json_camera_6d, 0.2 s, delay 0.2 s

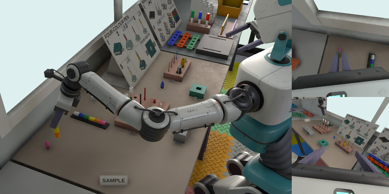R 446 -277 1611, -91 41 7, -25 -67 70, 128. L -336 96 1170, -46 69 55, 4 -61 79, 10. Base. Camera 930, 4 -79 -61
{"right": {"position": [0.446, -0.277, 1.611], "rotation": [-0.330, -0.616, -0.715, -0.252, -0.673, 0.696], "gripper": 0.128}, "left": {"position": [-0.336, 0.096, 1.170], "rotation": [-0.887, -0.386, -0.256, 0.037, -0.610, 0.792], "gripper": 0.010}, "base": [0.000, 0.000, 0.000]}

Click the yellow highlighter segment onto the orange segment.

{"right": {"position": [0.445, -0.277, 1.611], "rotation": [-0.330, -0.616, -0.715, -0.253, -0.672, 0.696], "gripper": 0.128}, "left": {"position": [-0.371, 0.103, 1.171], "rotation": [-0.887, -0.386, -0.256, 0.037, -0.610, 0.792], "gripper": 0.000}, "base": [0.000, 0.000, 0.000]}
